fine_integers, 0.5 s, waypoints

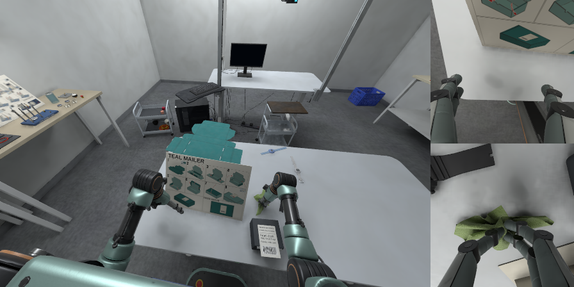R 519 -191 20, 8 15 -99, -89 46 0, 0, tips 0 -5 147, 12 12 146, -12 9 148. L 352 276 134, 0 0 -100, 0 -100 0, 126, tips 0 75 145, 12 -74 147, -12 -74 147. Base. Head 9 44. Camera 132 14 792, 71 11 -70, 16 -99 0
51877,-19140,1974,-15619,25541,1358,0,0,-484,14710,1152,1155,14629,-1151,854,14850,35189,27583,13383,31402,0,-21,12610,0,7515,14544,1152,-7409,14652,-1152,-7409,14653,0,0,0,1580,7706

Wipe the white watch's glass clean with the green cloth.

51836,-19171,1651,-15619,25525,1351,0,0,393,14213,1151,602,14507,-1151,-62,14440,35242,27543,13373,31405,0,-36,12610,0,7515,14544,1151,-7410,14652,-1152,-7410,14652,-4,3,2,1580,7706
